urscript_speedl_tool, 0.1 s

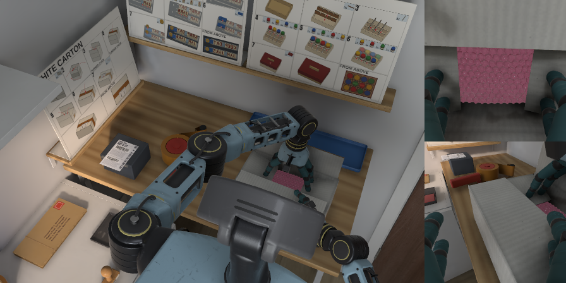R 181 993 654, -59 37 72, 77 -2 64, 112, tips 19 -66 131, 19 66 131, -19 73 128, -19 -66 131. L 221 1032 806, -3 100 -5, -90 -1 43, 112, tips 18 65 131, 19 -66 131, -19 -65 132, -19 65 132. Base. Camera 1993, -1 74 68, 100 1 0

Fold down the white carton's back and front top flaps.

speedl(in_tool([-0.002, 0.004, -0.002, 0.00, 0.00, 0.00]), a=5) # right
rq_move(0) # right
set_thumb([0.000, 0.000, 0.000]) # right
set_index([0.000, 0.000, 0.000]) # right
set_middle([0.000, -0.014, 0.004]) # right
set_ring([0.000, 0.000, 0.000]) # right
speedl(in_tool([0.011, -0.006, -0.099, -0.01, -0.12, 0.04]), a=5) # left
rq_move(0) # left
set_thumb([0.000, 0.000, 0.000]) # left
set_index([0.000, 0.000, 0.000]) # left
set_middle([0.000, 0.000, 0.000]) # left
set_ring([0.000, 0.009, -0.010]) # left
set_base([0.000, 0.000, 0.00])
